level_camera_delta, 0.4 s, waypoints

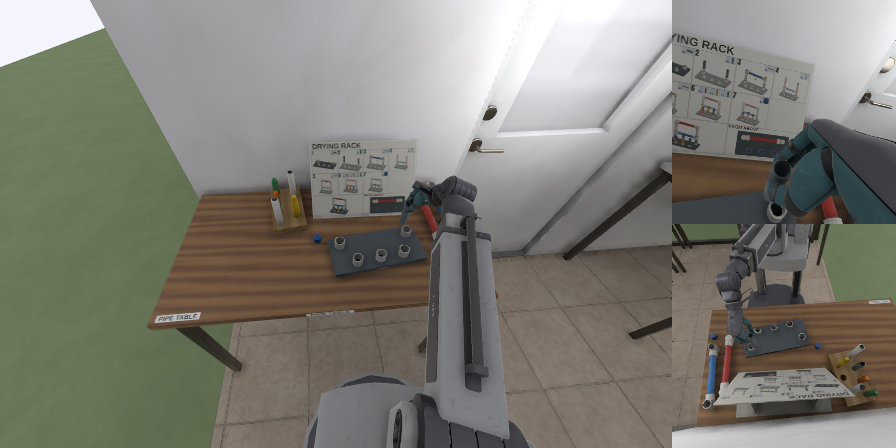R 250 584 614, -39 91 12, 29 -1 96, 20, tips 15 27 122, 24 61 123, 6 62 122, -8 28 65, -17 31 57. Base. Camera 747, 0 74 67, 100 0 0

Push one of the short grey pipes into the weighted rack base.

R520502495500498500485t502516495i498493498m500494498r500500498l501500502 B500500500
